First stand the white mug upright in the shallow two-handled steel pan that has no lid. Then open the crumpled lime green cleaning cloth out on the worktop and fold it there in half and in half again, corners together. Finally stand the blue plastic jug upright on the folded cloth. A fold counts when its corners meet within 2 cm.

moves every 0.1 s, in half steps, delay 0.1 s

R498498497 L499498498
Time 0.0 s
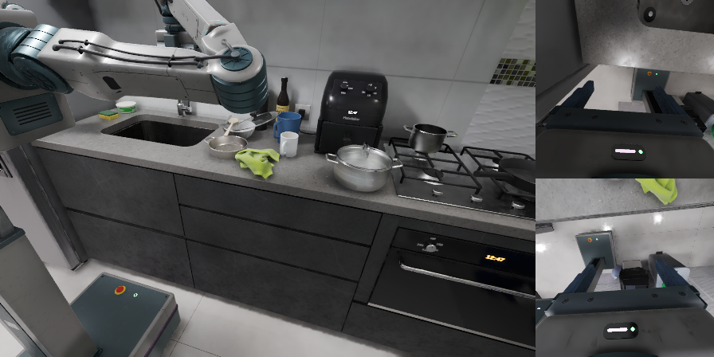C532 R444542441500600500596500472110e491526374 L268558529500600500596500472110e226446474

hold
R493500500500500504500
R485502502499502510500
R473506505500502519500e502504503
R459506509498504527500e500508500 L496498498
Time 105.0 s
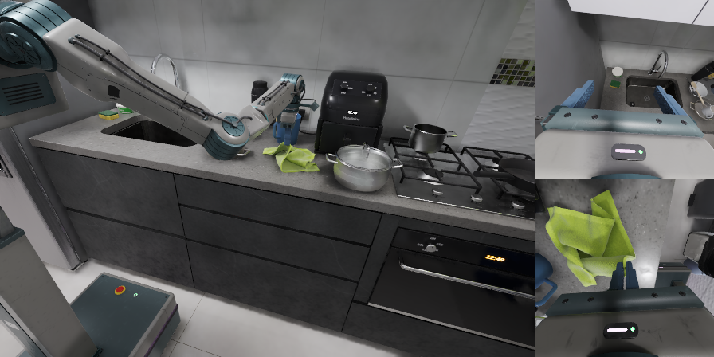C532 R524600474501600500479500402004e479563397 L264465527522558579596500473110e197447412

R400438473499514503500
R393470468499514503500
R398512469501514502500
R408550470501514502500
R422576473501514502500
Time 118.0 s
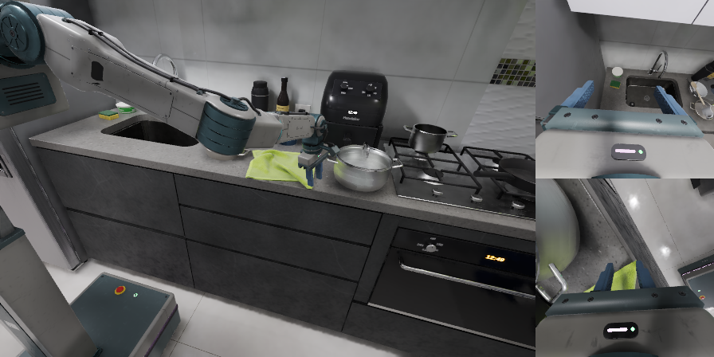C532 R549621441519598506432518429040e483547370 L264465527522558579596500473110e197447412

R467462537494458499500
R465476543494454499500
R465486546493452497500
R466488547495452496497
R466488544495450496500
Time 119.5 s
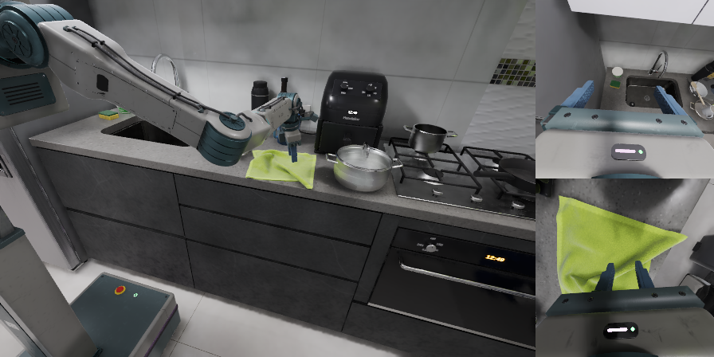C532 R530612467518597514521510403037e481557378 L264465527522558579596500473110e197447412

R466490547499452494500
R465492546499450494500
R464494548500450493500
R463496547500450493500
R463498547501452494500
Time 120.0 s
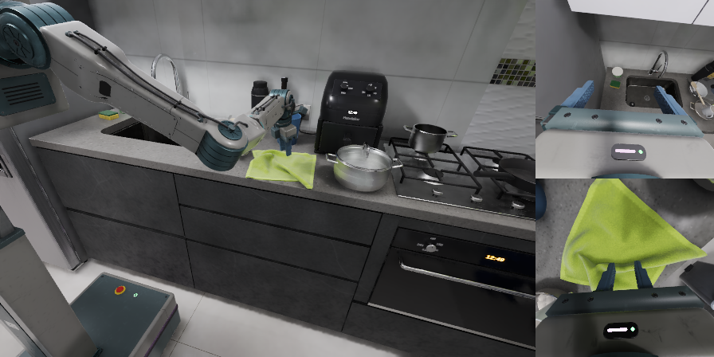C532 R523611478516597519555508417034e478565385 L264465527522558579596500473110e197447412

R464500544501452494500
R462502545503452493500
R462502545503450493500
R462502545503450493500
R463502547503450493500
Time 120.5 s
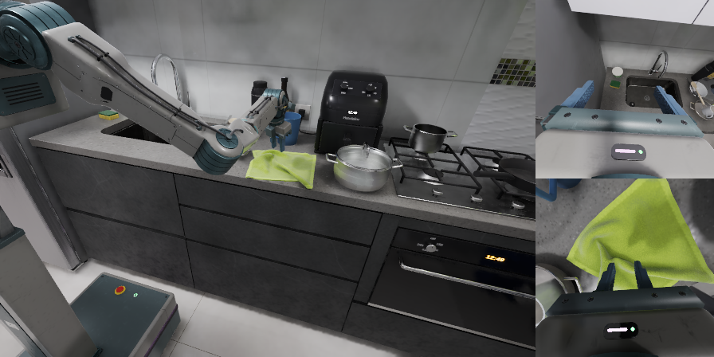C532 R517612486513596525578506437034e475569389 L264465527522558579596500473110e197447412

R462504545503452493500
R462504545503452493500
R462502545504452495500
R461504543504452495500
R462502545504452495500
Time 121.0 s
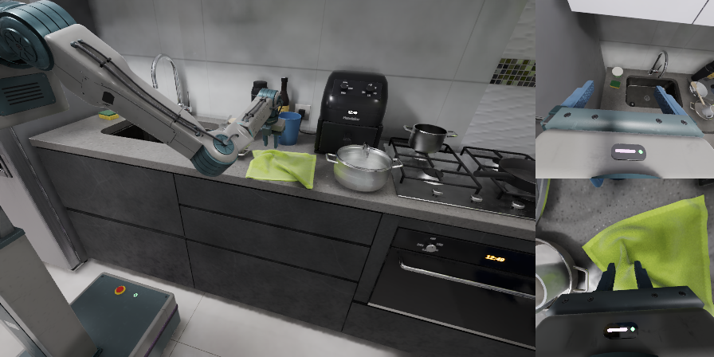C532 R510613495507595530594503466034e471575396 L264465527522558579596500473110e197447412

R461504543505450497500
R462502545505450497500
R459502544507450496500
R459504544507452496500
R459504544507452496500
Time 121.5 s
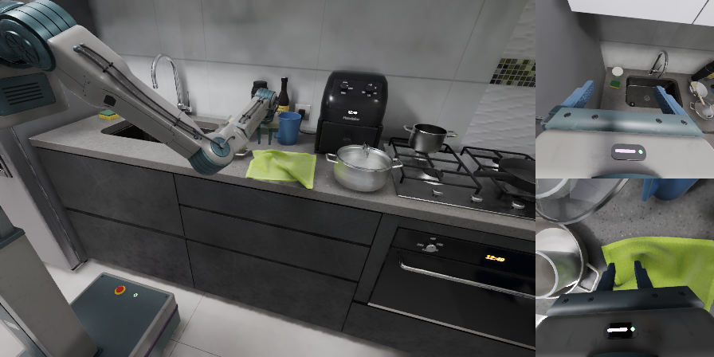C532 R502614504499594534600501500034e467579404 L264465527522558579596500473110e197447412

R463502539506456499500
R469500533504462500500
R477500524504474500500
R487498513502484499500
hold
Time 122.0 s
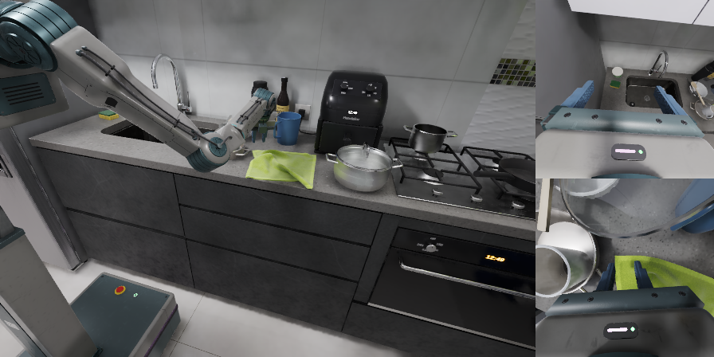C532 R496615512490593536596500526034e463582412 L264465527522558579596500473110e197447412

R497498499
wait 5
R501498497
hold
hold
R494516499500496500500
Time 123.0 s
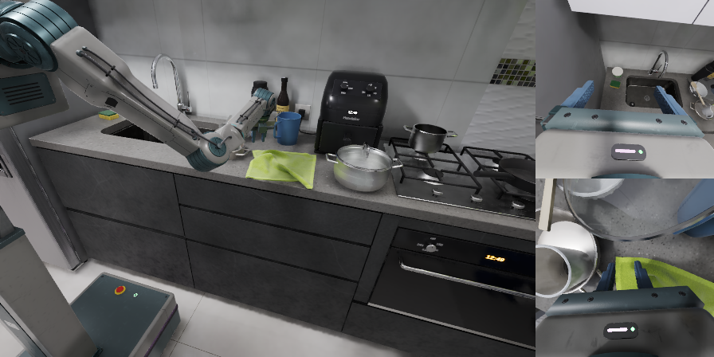C532 R496615512490593536596500528034e463582412 L264465527522558579596500473110e197447412

R491534501500492500496
R487554501500490500500
R488564503500490500500
R489560502500492500500
R493548500
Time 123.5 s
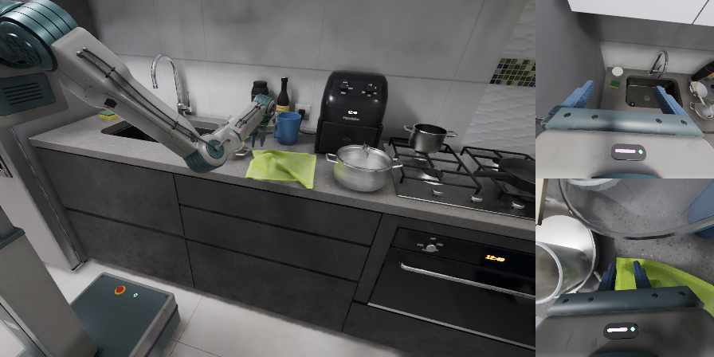C532 R495622512488593535595500532030e460585413 L264465527522558579596500473110e197447412

R497530499
hold
R499504498
R499502498500500500490
R499502498500500500490
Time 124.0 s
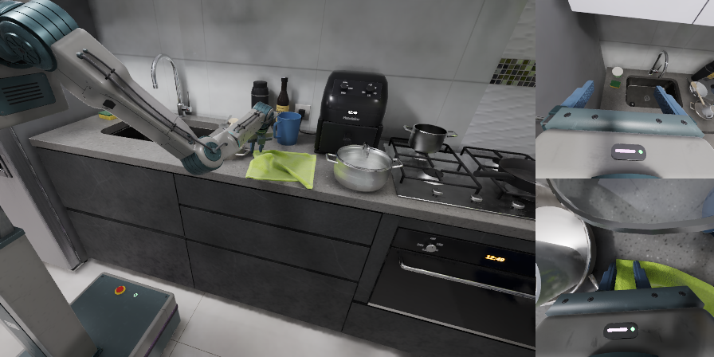C532 R494629512488593535594500534030e458586414 L264465526522558579596500473110e197447412

R499502498500500500490
hold
R499502498500500500490
R499502498500500500490
R499502498500500500490
hold
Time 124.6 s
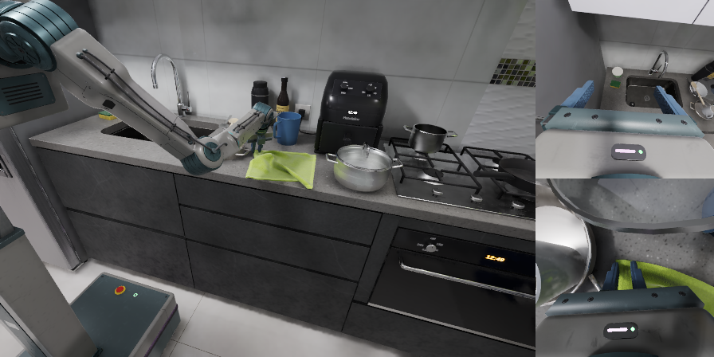C532 R494629512488593535594499534020e458586414 L264465527522558579596500473110e197447412

R499502498500500500494
R499502498500500500495
R499502498498500501495
hold
hold
hold
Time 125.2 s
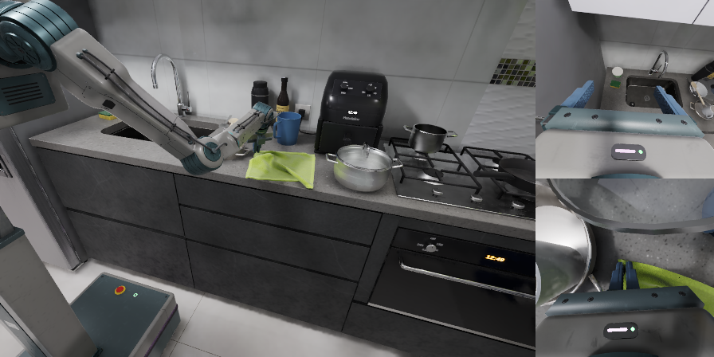C532 R494629512488593535594499534005e458586414 L264465526522558579596500473110e197447412

hold
hold
R499502498501500502490
hold
hold
R499502498500500500500
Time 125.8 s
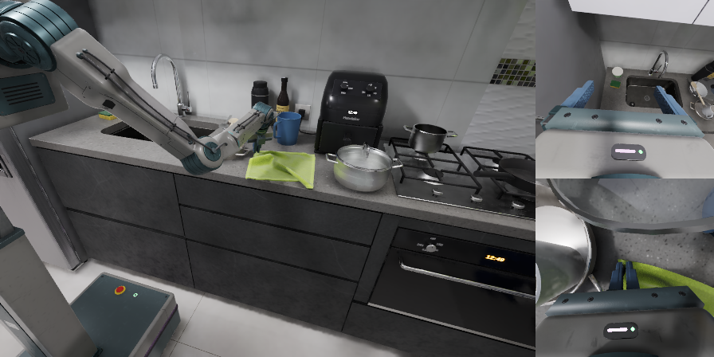C532 R494629512488593535594500534005e458586414 L264465527522558579596500473110e197447412

hold
hold
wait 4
R505476492504500502500
R513448487507498503500
R522414479512498504500
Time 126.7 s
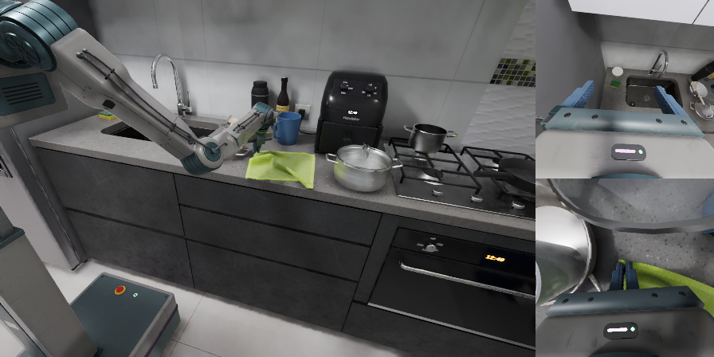C532 R494628512488593535594499534004e459586413 L264465527522558579596500473110e197447412

R528390473515496505500
R530376469516496507500
R531370471518496506500
R534370474519496507500
R533380482519496507500
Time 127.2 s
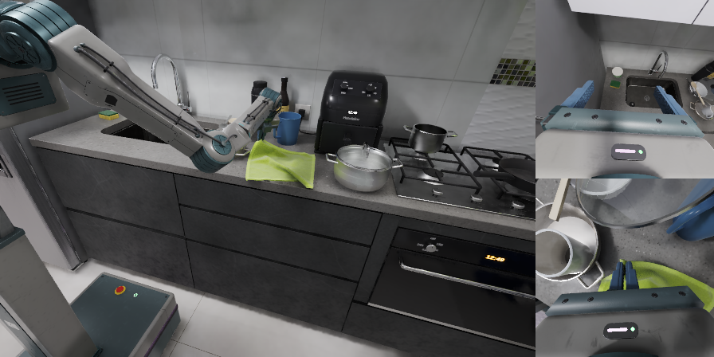C532 R499609508484589543593499536004e469577404 L264465526522558579596500473110e197447412

R526430505520496509500
R516488530521494508500
R505542549519496507500
R498570558518496506500
R494582558515498505500
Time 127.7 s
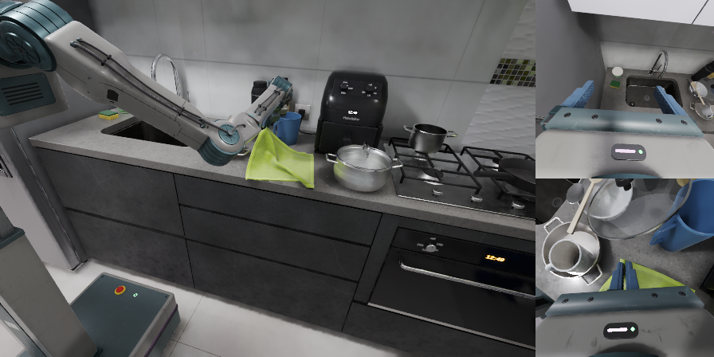C532 R504599511477580555592499539004e472573404 L264465526522558579596500473110e197447412

R494582555515498505500
R493580549512498504500
R493574545512498504500
R492568540511498503500
R492562536509498504500
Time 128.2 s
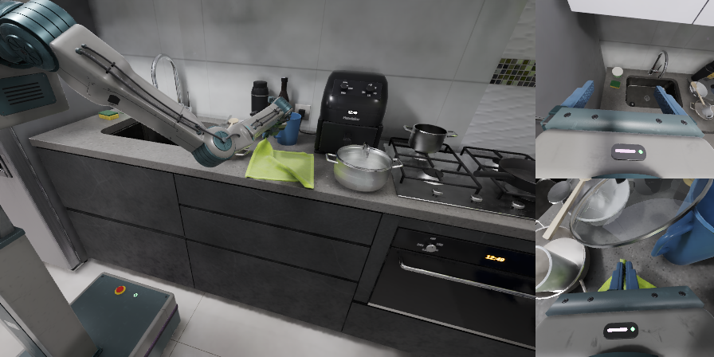C532 R504614520474575561592499540004e467578413 L264465527522558579596500473110e197447412

R492554533508498502500
R494546528508498502500
R494532518
hold
hold
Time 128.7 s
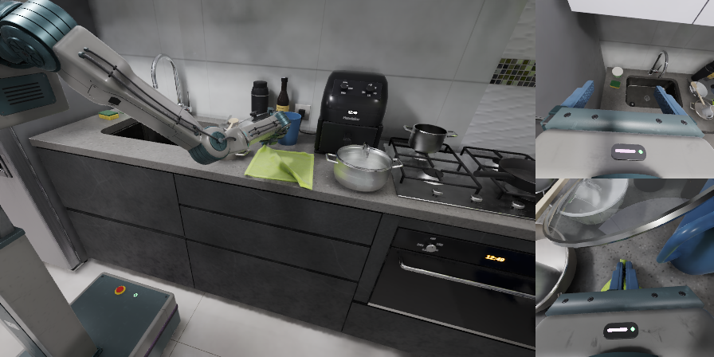C532 R502625527472571565591499541004e462581420 L264465527522558579596500473110e197447412

hold
hold
hold
R499498498500500500526
hold
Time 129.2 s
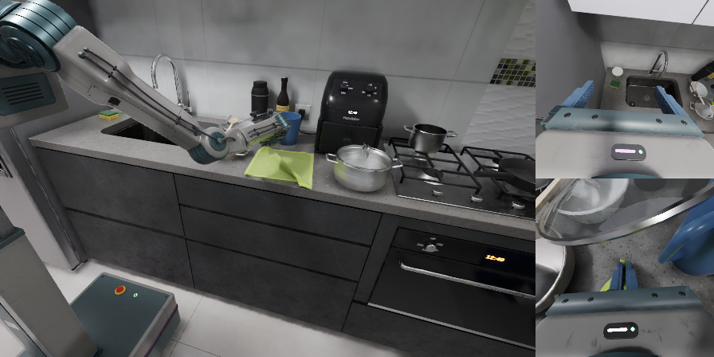C532 R502626527472570565591498541004e462581421 L264465527522558579596500473110e197447412

hold
R499496498
hold
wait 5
R500494496
R505478485
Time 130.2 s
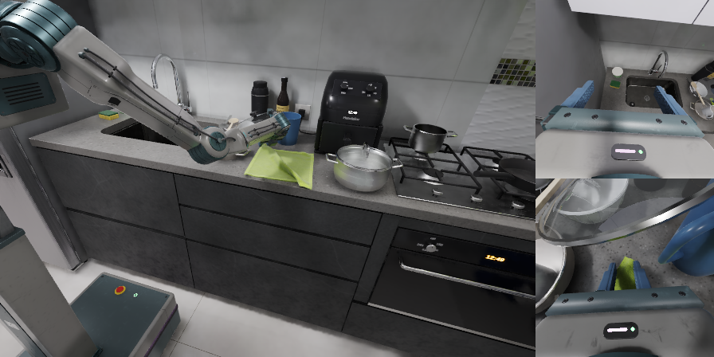C532 R502626527472570565591498541030e462581421 L264465527522558579596500473110e197447412

R514460470500502500506
R526448458497510499500
R536446452494520499515
R544456456489532497500
R547466461486540497523
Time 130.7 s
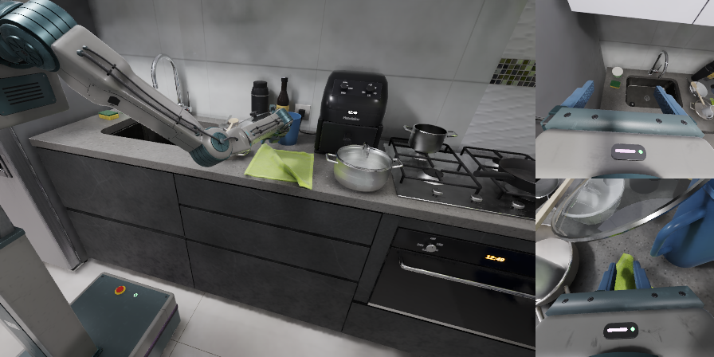C532 R506620522475571566593499537030e465580414 L264465527522558579596500473110e197447412

R548476468486546497500
R549480469486548497508
R549484469485548498500
R549484469485548498506
R550486467484550501500
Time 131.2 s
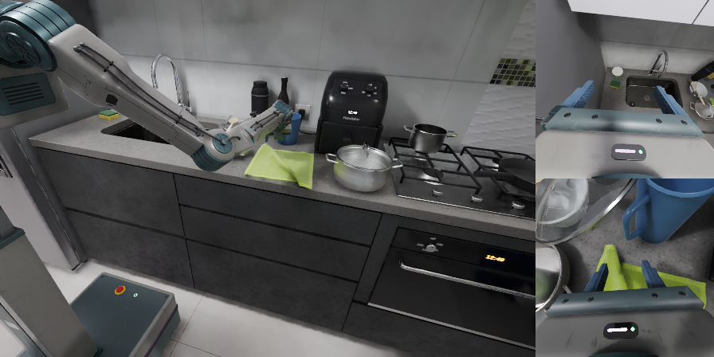C532 R515615516495578563600499509061e469577405 L264465527522558579596500473110e197447412

R550490467485550502500
R550492467485550502500
R550496467483548503500
R550500467484548505500
R550504467484548505503
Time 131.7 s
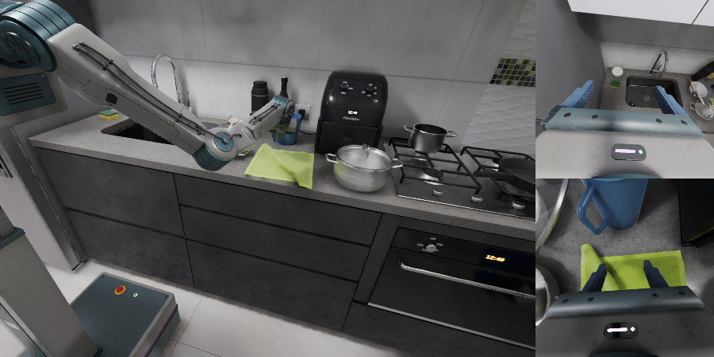C532 R526614509515585551596499472067e470575405 L264465526522558579596500473110e197447412

R550506467485550507500
R550506467485550507500
R549508465486550508500
R547508466486548508500
R540506470489542509500
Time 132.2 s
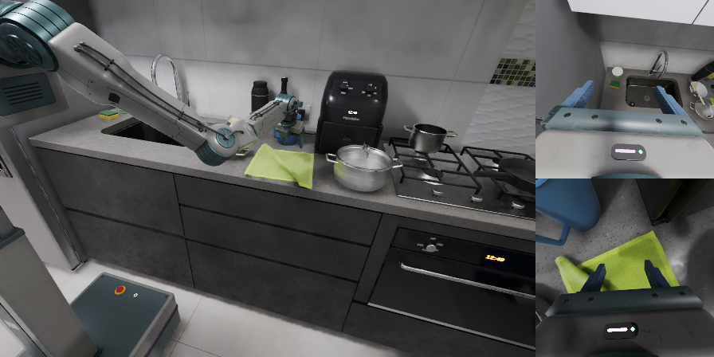C532 R536615503525590537583500445070e470574409 L264465527522558579596500473110e197447412

R533504477493534507500
R521502485
hold
R501498494498504501500
hold
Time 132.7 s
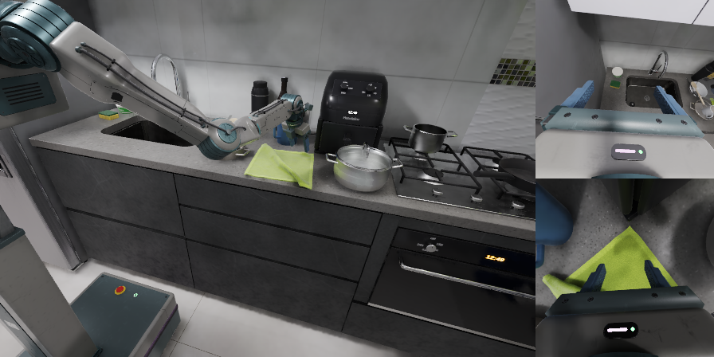C532 R542617499527592527570500428070e471573414 L264465527522558579596500473110e197447412

hold
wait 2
R499496498
R499504498
R499520498
R499536498
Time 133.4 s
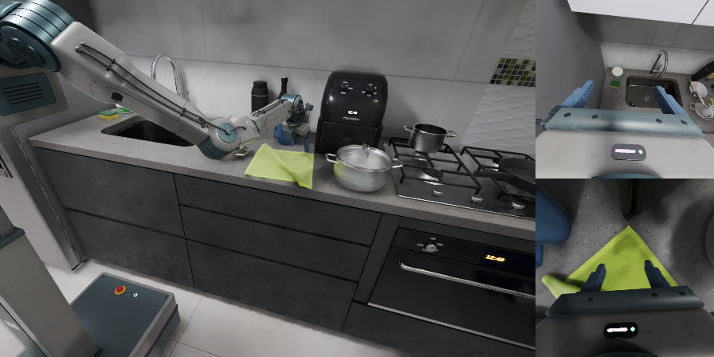C532 R542617499527593526569500428070e471573414 L264465527522558579596500473110e197447412

R499546498
R499548498
R499548498
R499540498
hold
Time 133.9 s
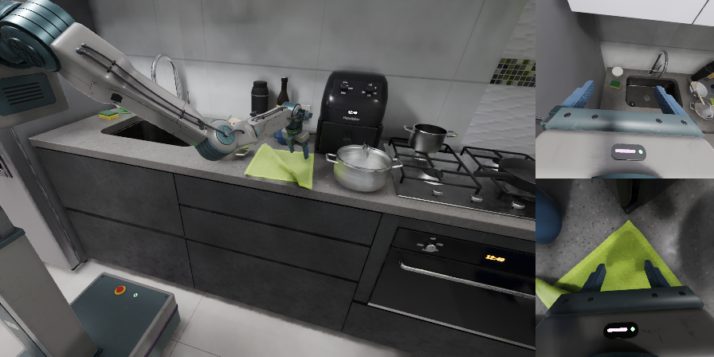C532 R542625499527593526569500428070e469575415 L264465527522558579596500473110e197447412

R507510496
R521500492500504500500
R536500489500506500500
R547500489500508500500
R552500489500510500500
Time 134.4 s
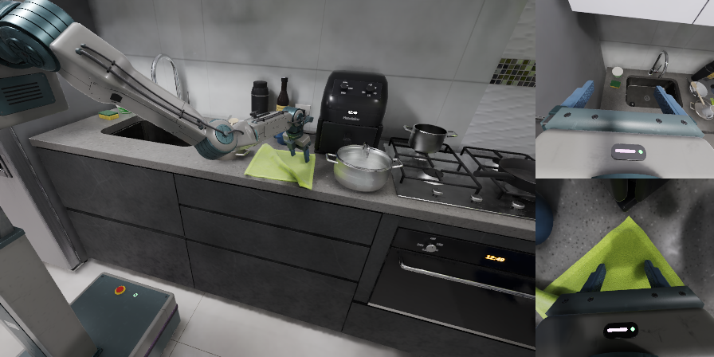C532 R544629498527593526568500427070e469574417 L264465526522558579596500473110e197447412

R552500489500510500500
R540500489
R525500491
hold
hold
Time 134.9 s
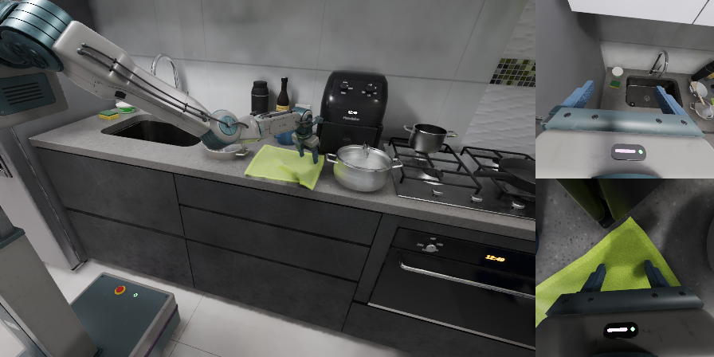C532 R553629497528593524564500424070e471569423 L264465527522558579596500473110e197447412

hold
hold
R501500497499496498500
R502498496499490498500
R503498493500486500500
R505500492500484500500
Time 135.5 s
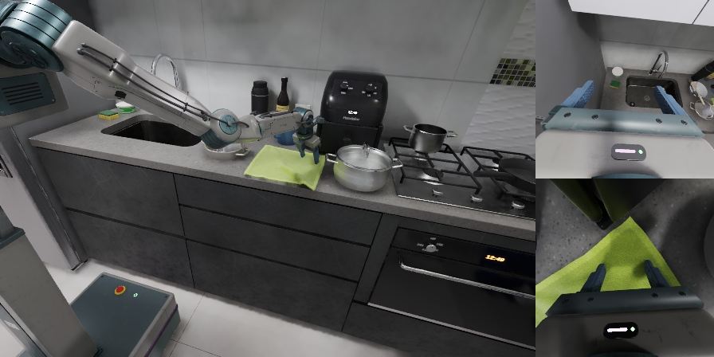C532 R554629496529593524566499424070e471569423 L264465527522558579596500473110e197447412

R505500492500484500500
R505500492500484500500
R505500492500484500500
R505498492500486500500
R503498493500490500500
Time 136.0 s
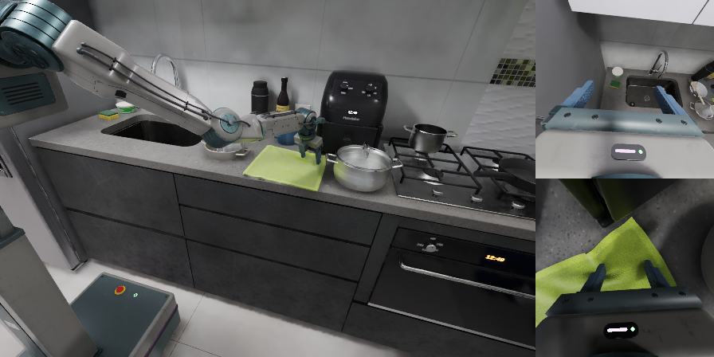C532 R555629495525593527574500433070e472568422 L264465526522558579596500473110e197447412

hold
hold
R499500498
hold
hold
R496476498500498500493
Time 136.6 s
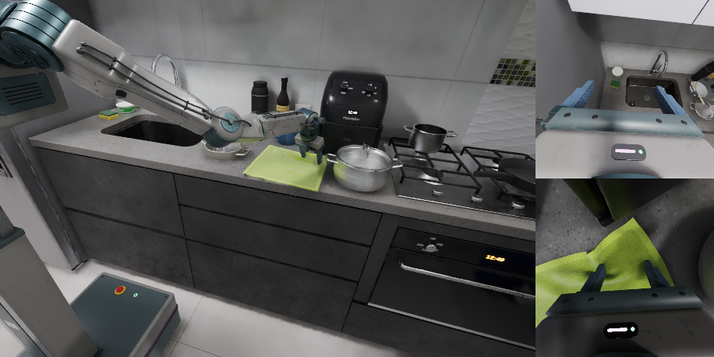C532 R555629494525593528576500435070e472567422 L264465527522558579596500473110e197447412

R487452494498498501490
R461430482495492503490
R426426468491488508500
R392440455486484511474
R372458446482482513500
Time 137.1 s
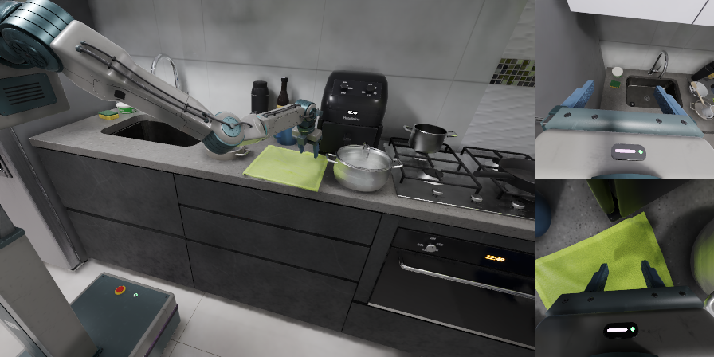C532 R549619492522594526579499438060e474568414 L264465527522558579596500473110e197447412

R362474442482480513500
R359486440482478513500
R359492440481478514500
R358498438481480514500
R358502438480480513500
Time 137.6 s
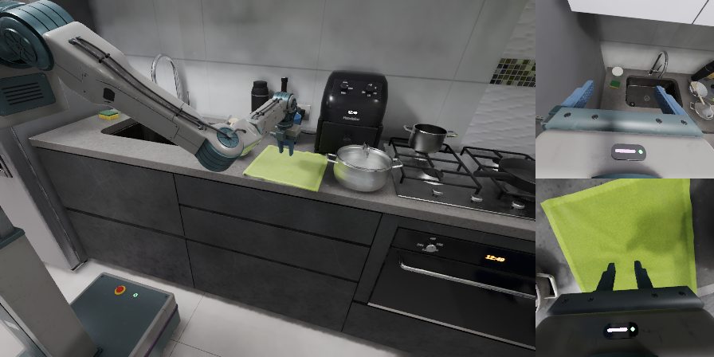C532 R520615480510598516587499451034e475570390 L264465527522558579596500473110e197447412

R358504435481480512500
R361506436480480510500
R365506435480482510500
R383508445482484509500
R406506455485488507500
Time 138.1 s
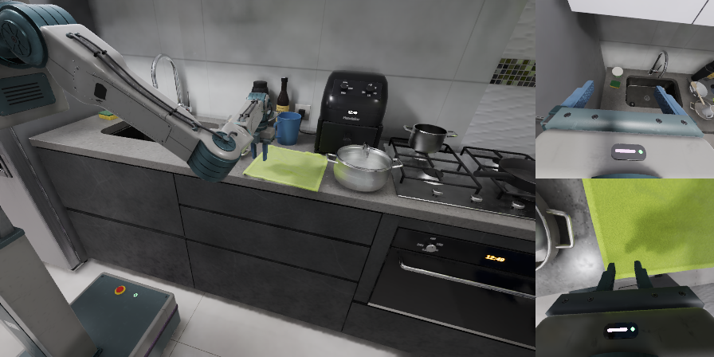C532 R496617469503600505592499461034e475568379 L264465526522558579596500473110e197447412

R440504472492492505500
hold
hold
hold
R498496497
hold
